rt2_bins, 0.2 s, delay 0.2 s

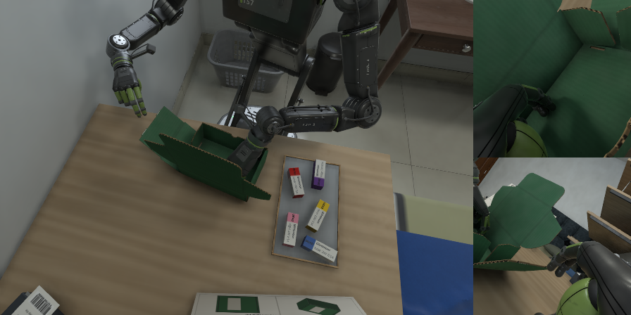R 457 -235 115, 43 48 -76, 51 57 65, 59, tips 15 11 124, 24 85 125, 6 85 125, -10 40 66, -21 39 60. L 459 113 16, 1 -1 -100, -95 32 -1, 76, tips 14 1 124, 24 -90 125, 6 -90 125, -10 -41 61, -21 -40 55. Base. Camera 778 271 798, -41 -20 -89, -48 88 2

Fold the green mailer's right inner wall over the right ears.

0 127 137 121 131 126 127 163 128 128 127 128 130 127 128 130 127 128 128 128 128 128 128 128 128 128 128 128 128 91 128 129 129 128 128 128 128 128 128 128 128 128 128 128 128 128 128 128
